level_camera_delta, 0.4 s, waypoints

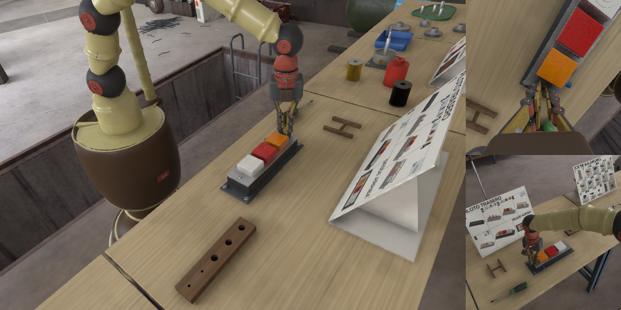R 114 564 766, 1 100 0, -100 1 10, 8. Base. Camera 628, -5 65 76, 100 8 0

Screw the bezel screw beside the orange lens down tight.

R504501499500554500493 B500500500
